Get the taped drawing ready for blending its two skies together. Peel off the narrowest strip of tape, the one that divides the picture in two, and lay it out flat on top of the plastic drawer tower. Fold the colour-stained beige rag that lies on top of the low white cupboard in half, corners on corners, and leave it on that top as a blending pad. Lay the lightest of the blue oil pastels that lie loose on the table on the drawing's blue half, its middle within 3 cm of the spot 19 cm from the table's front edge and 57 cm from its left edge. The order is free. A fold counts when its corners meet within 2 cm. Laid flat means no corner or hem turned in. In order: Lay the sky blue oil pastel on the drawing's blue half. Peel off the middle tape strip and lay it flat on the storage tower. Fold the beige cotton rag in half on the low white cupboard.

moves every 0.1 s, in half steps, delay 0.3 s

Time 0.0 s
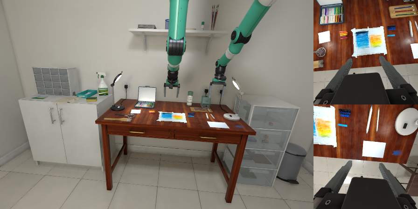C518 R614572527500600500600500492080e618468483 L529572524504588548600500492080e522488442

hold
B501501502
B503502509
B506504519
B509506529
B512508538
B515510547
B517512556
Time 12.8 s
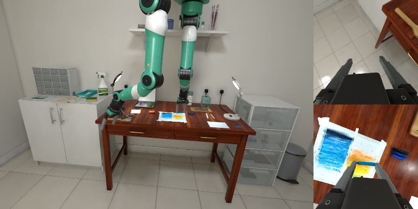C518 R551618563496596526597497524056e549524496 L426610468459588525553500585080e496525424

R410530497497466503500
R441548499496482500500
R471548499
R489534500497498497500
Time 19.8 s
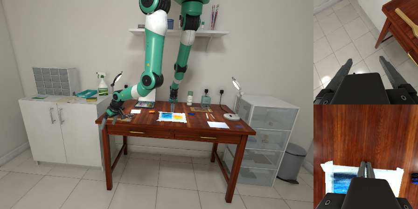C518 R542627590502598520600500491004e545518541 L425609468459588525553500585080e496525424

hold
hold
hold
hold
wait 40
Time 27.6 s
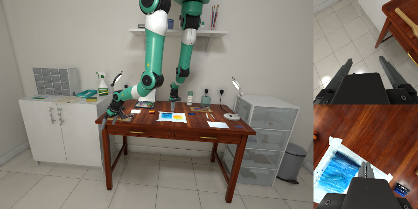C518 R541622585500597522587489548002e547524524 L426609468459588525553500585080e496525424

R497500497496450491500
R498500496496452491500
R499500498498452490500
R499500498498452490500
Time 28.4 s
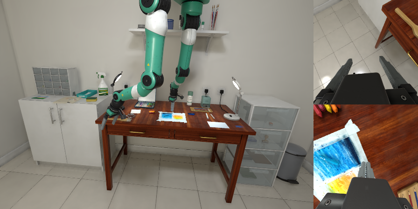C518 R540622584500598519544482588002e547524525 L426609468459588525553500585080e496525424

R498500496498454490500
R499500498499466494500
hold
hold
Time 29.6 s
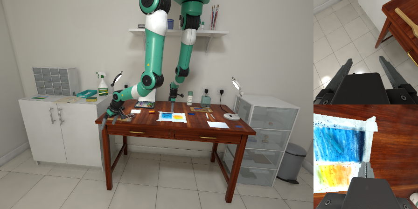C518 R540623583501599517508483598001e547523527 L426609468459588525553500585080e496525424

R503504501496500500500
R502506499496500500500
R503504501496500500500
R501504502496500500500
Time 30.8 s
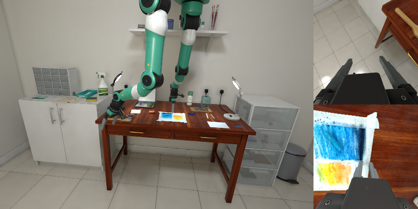C518 R542624583501599512508488599018e546522532 L426610468459588525553500585080e496525424

R499500487502500499500
R499500487504500500506
R498500490504500500500
R498500490
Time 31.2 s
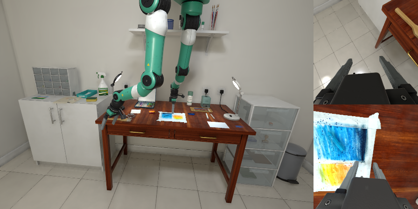C518 R542625581501599512509488599042e547522529 L426610468459588525553500585080e496525424

R499500494
hold
hold
hold
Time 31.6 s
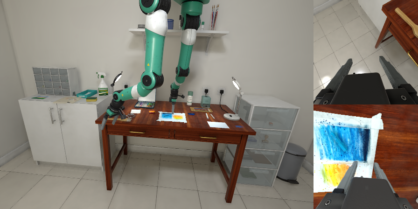C518 R541624580501599513509487599048e547523526 L426610468459588525553500585080e496525424

hold
R500500500501516502500
R500500500502530504500
R499500503501544506500
R499500503501548506500
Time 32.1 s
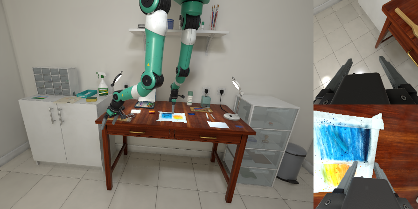C518 R541625580501599514512486598048e547523526 L426610468459588525553500585080e496525424

R500500504501550506500
R501498502501546506500
R500500500500534504500
hold
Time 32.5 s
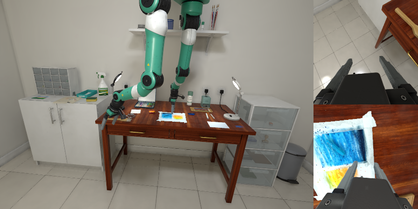C518 R541625580501599514535487593048e547523526 L426610468459588525553500585080e496525424

R500500500
hold
hold
hold
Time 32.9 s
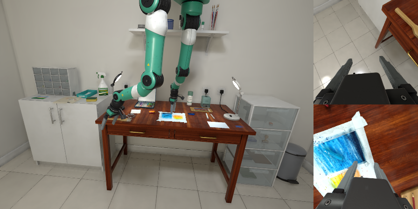C518 R541625580501599514549488586048e547523526 L426610468459588525553500585080e496525424

R498500501499484498492
R496500502500468496500
R494500501499454494500
R492500501501450493500
R492500501499450494484
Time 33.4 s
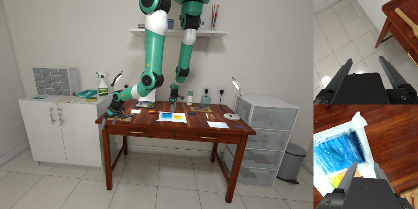C518 R541624580501599513540487591041e547523527 L426610468459588525553500585080e496525424

R494500501499454494474
R496502500498466494500
R497506499497482497500
hold
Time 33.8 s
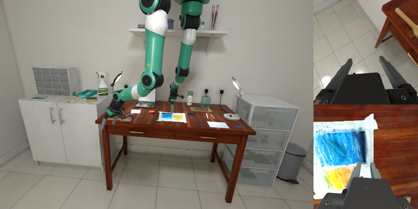C518 R540624580501599514516486598014e546523527 L426610468459588525553500585080e496525424

hold
R500502500498500501500
hold
hold
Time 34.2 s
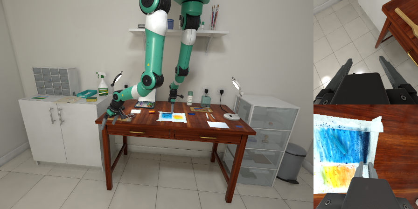C518 R540625580501599512508488599014e546523528 L426609468459588525553500585080e496525424

hold
hold
R500490500508498499510
R500480500517492495522
R501478497519476489500
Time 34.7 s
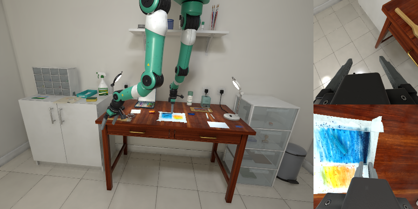C518 R540625580501599512508488599014e546523529 L426610468459588525553500585080e496525424

R503482497514460483500
R504490500509442476500
R504494500503432472500
R504498498502426469500
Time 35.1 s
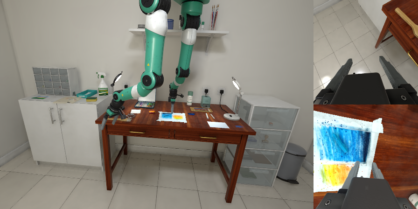C518 R540622580504598520497480598036e547524521 L426610468459588525553500585080e496525424

R504498498499426468500
R504498498499426468500
R506498498497426467500
R504500498494426466500
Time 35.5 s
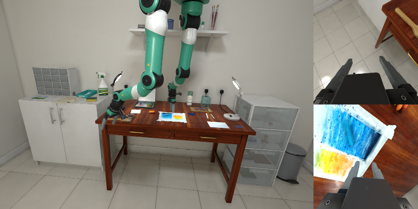C518 R540622580512596526452483586036e547525518 L426609468459588525553500585080e496525424

R504500498490428463500
R504500498488430462500
R504500498485430461500
R504500498485430461500
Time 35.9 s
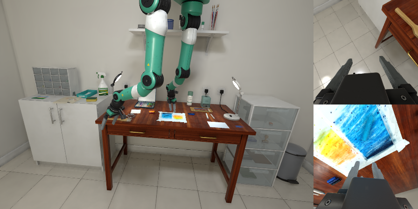C518 R541621580518594528423496563036e546525518 L426610468459588525553500585080e496525424

R503500501486432462500
R503498501491452473500
R500500500496474485500
R502500499
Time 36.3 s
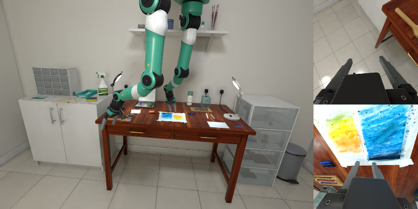C518 R542621580527591530406519528036e544524520 L426609468459588525553500585080e496525424

hold
hold
R500500500
hold
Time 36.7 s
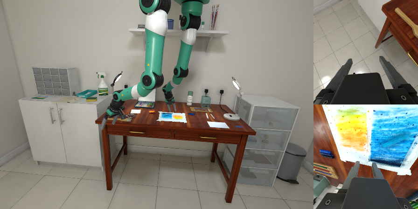C518 R542621580530590532405526517036e543524520 L426610468459588525553500585080e496525424

hold
R500502500496496511504
R500502500490494522500
R500504500487492530500
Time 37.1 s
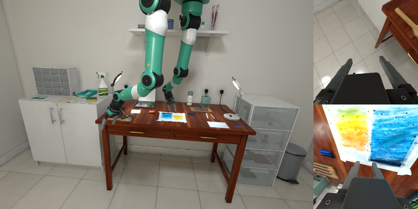C518 R542621580530590532405526517036e543524520 L426610468459588525553500585080e496525424

R498502501486492532500
R496502502487492532500
R496502502487492532500
R498502501492494523500
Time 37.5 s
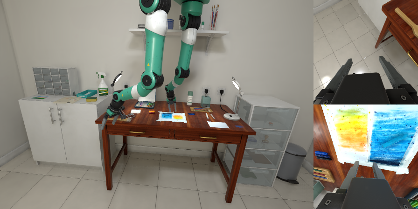C518 R542622580517595527402514512040e546525518 L426610468459588525553500585080e496525424

hold
hold
hold
hold
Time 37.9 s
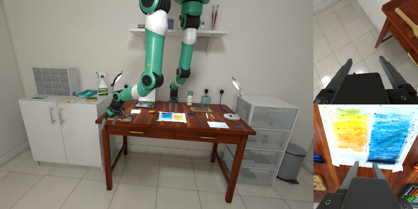C518 R541622580502598522400500508040e548525519 L426610468459588525553500585080e496525424

R503506501496502500478
R504512500492502501469
R505514502490502502500
R504512500492500501500
hold
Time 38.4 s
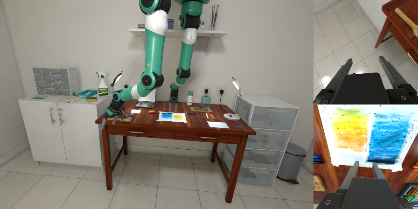C518 R541623580502598521400500508032e548525520 L426610468459588525553500585080e496525424

hold
hold
R500500500500500500491
hold
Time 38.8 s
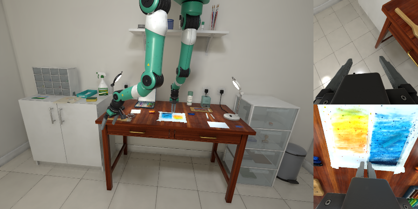C518 R542624580501599517400500509008e547524524 L426610468459588525553500585080e496525424

hold
R500502500
hold
hold
hold
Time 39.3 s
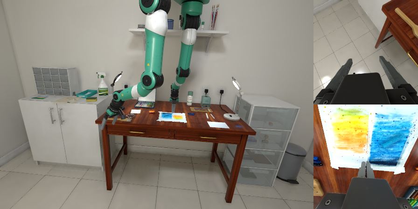C518 R542624580501599517400500509001e547524524 L426610468459588525553500585080e496525424

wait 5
R500496500502524504500
R498494501504548509500
R497492499506568513500
R497494499506576515500
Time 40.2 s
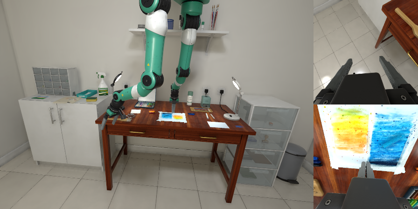C518 R542625580501599517401499510001e547524524 L426610468459588525553500585080e496525424

R498492501506578515500
R500492500506578515500
R499492498506576515500
R499494498504576515500
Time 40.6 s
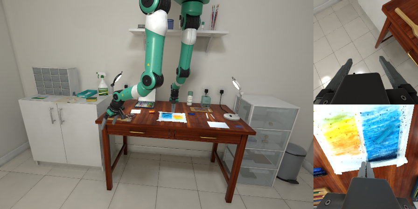C518 R542624580501598519410492543001e548524521 L426610468459588525553500585080e496525424

R498494496505576517500
R499494498505576517500
R498494496505576517500
R499494498505576517500
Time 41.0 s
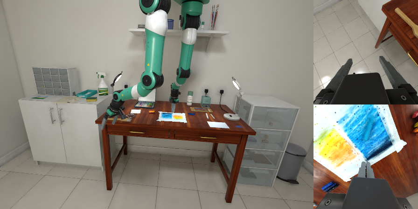C518 R542622580502598522437484576001e548525518 L426610468459588525553500585080e496525424

R499494498506576519500
R498492496505572517500
R499488492508556514500
R499484487510534509500
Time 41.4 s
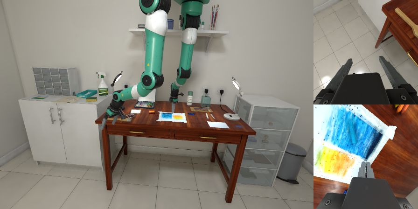C518 R541621579502597524476477594001e548525516 L426609468459588525553500585080e496525424

R498482481512516503500
R498480479513506501500
R498478479515502500500
R499476477514500498500
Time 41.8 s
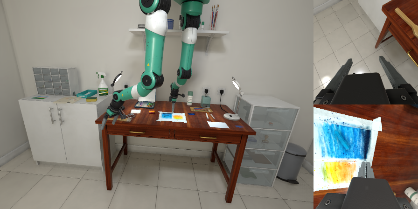C518 R541619578502596528507472596001e549525510 L426610468459588525553500585080e496525424

R499476477514500498500
R498478479514500498500
R498484486
hold
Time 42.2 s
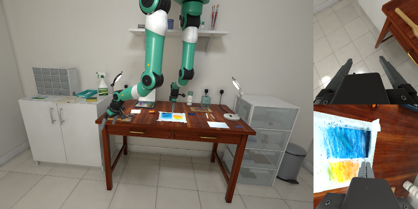C518 R541616574503594535508465593001e551525501 L426610468459588525553500585080e496525424

hold
hold
hold
R499490492504500500500
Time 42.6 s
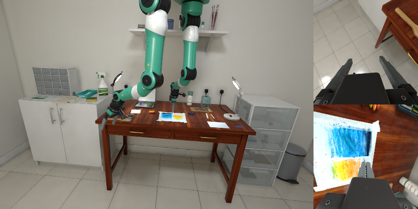C518 R541613572503592540508460591001e553525497 L426610468459588525553500585080e496525424

R499480483506500499500
R497470473511500500500
R498468470511500500500
R498466470511498500500
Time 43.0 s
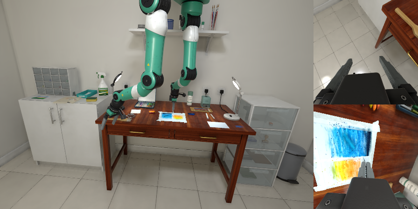C518 R541612571503591542508458590001e553524495 L426609468459588525553500585080e496525424

R498466470511498500500
R498468470511498500500
R498468470511500500500
R496468471511500500500
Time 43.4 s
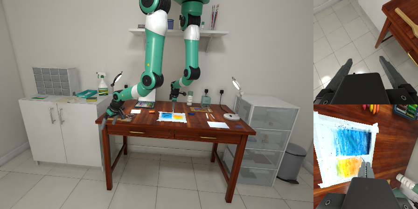C518 R540607567504589546507454588001e558522488 L426610468459588525553500585080e496525424

R497468473511500500500
R498478479
R500488489
hold
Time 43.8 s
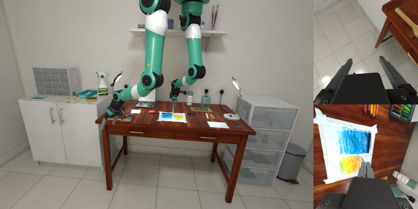C518 R540602562504586551507449585001e565519483 L426610468459588525553500585080e496525424

hold
hold
B499501500
B496507500
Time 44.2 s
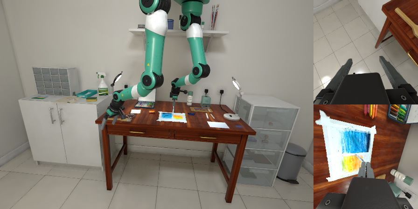C518 R540600560504584553507446584001e567519482 L425609468459588525553500585080e496525424

B490520500
B482535500
B476547500
B472553499
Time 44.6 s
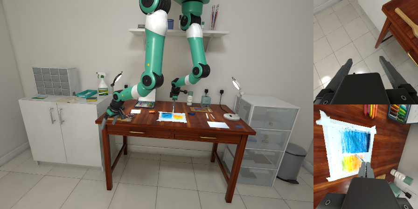C518 R540600557504584553507446584001e567519479 L425610465459588525553500585080e496525421

B472555499
B474551500
B478543500
B485530500
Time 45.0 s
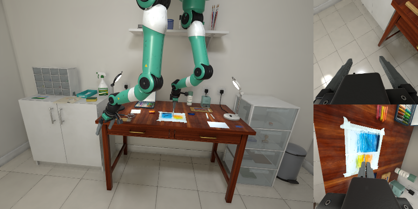C518 R538600537504585553507447584001e565519457 L424610445459588525553500585080e494525399

B492515500
hold
hold
hold
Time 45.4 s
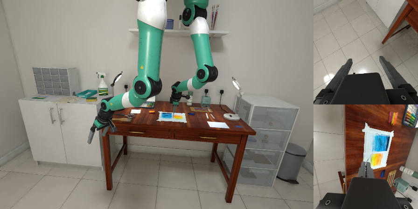C518 R537600519504585553507447584001e564519442 L422610427459588525553500585080e493525384

hold
hold
R502484510504500498500
R502470519506500499500
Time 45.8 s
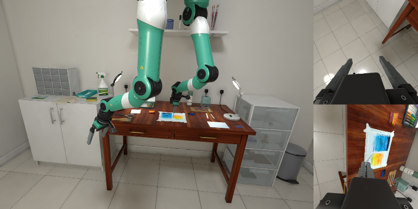C518 R537600520504584553507447584001e564519442 L422609428459588525553500585080e493525384

R503456527510500498500
R502452530511500500500
R502450530510500498500
R502450530511502500500
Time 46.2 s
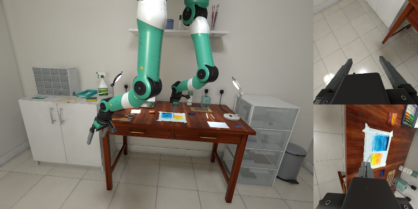C518 R537597521504583555507445583001e564518441 L422610428459588525553500585080e493525384

R504450529513502499500
R503450527516502497500
R503448527518500497500
R502446525519500498500
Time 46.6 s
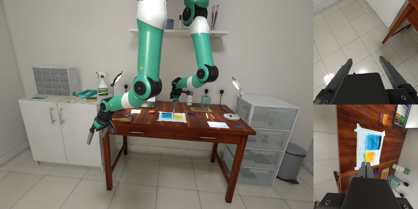C518 R537588527505580560507440579001e563518440 L422609428459588525553500585080e493525384

R502446525519500498500
R502446525519500498500
R503442527519500498500
R506438528517500499500
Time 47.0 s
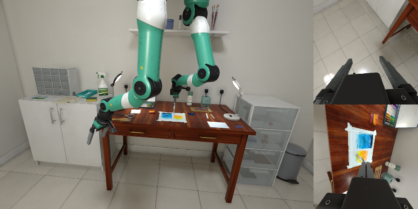C518 R538581530506574567506433574001e565517439 L422610428459588525553500585080e493525384

R512434528514500498500
R521432528513500499500
R539426529510500498500
R558420529508500499500
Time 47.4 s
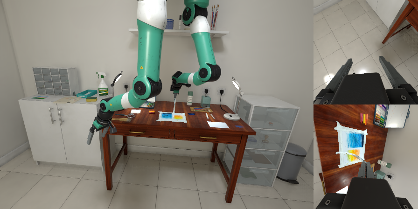C518 R538571534506567574506426567001e565517438 L422610428459588525553500585080e493525384

R574414529508500499500
R576416530509500501500
R558436523508500499500
hold
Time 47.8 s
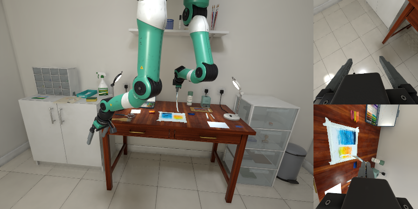C518 R544560539506564577505423564001e553516432 L422610428459588525553500585080e493525384

hold
hold
hold
hold
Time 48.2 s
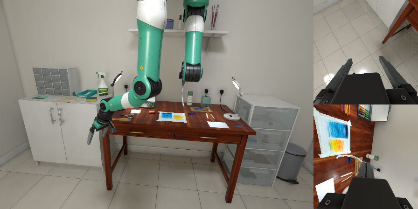C518 R553550542506561579505421561001e542517433 L422609428459588525553500585080e493525384

hold
hold
hold
hold
